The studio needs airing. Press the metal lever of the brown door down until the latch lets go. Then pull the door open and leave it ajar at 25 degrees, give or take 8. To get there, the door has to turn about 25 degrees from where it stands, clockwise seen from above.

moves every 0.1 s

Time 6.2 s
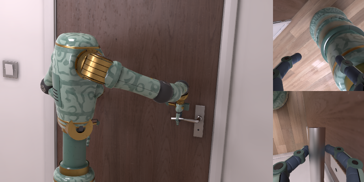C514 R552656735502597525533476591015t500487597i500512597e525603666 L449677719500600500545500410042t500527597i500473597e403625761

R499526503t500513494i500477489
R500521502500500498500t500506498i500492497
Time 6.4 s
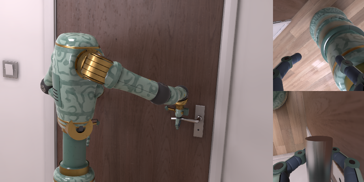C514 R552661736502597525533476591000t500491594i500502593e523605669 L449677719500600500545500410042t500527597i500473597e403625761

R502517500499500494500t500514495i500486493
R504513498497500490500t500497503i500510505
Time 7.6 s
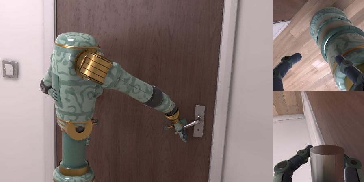C514 R560674731549587509522478595010t500489597i500510597e517611675 L449677720500600500545500410042t500527597i500473597e403625761

R494501475500504500500
R490501468500505501500e517499469
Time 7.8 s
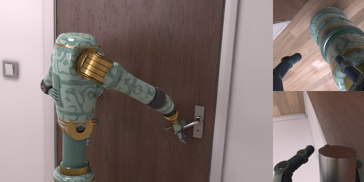C514 R558674727549587507525478594011t500489597i500511597e520611670 L449677720500600500545500410042t500527597i500473597e403625761

R485501463501506501500
R482500461501506503500
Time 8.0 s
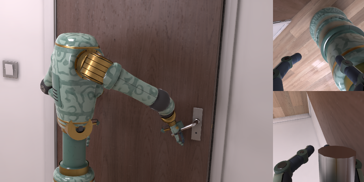C514 R555674720549587505529478593011t500489597i500511597e523610662 L449677719500600500544500410042t500527597i500473597e403625760

R478499460502507505500
R474497461504508507500
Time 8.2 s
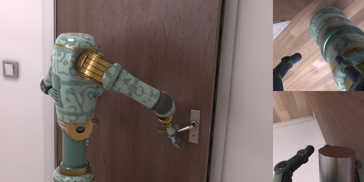C514 R549674712545589504535478591011t500489597i500511597e525611654 L449677719500600500544500410042t500527597i500473597e403625761

R471495461505508509500
R468494461505508510500e504497459
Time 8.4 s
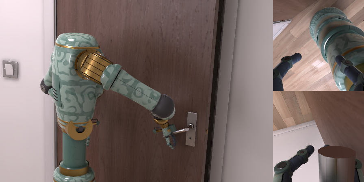C514 R543672705540592506541477588011t500489597i500511597e526611645 L449677719500600500545500410042t500527597i500473597e403625761

R467493462505508510500
R466493464506508510500i500499501
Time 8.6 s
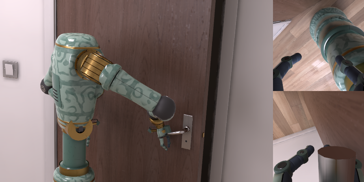C514 R536671698534594508548476584011t500489597i500511597e526610637 L449677719500600500545500410042t500527597i500473597e403625761

R467492466507508510500
R467492469507508510500
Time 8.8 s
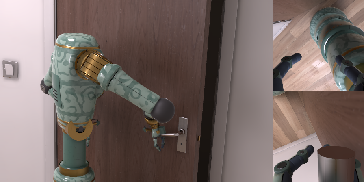C514 R528669691527596511555475580010t500489597i500511597e525610629 L449677719500600500545500410042t500527597i500473597e403625761

R469491473507507510500i500499500
R472491476507506510500
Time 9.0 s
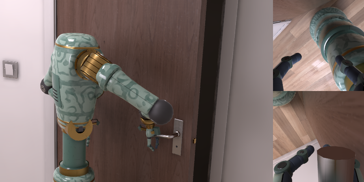C514 R522667686521597515560475576010t500489597i500510598e523609622 L449677719500600500545500410042t500527597i500473597e403625761

R476491481506505508500i500499499
R479493484505505507500
